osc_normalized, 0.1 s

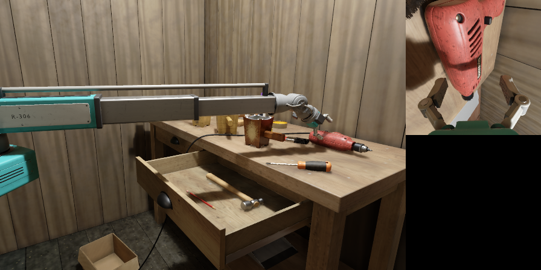R 611 -1043 238, 38 -71 -59, 44 -43 79, 70. Camera -509 -779 488, 94 21 -25, 22 -98 0

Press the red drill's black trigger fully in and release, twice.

[0.008, -0.019, -0.035, 0.051, 0.043, 0.013, -1.00]
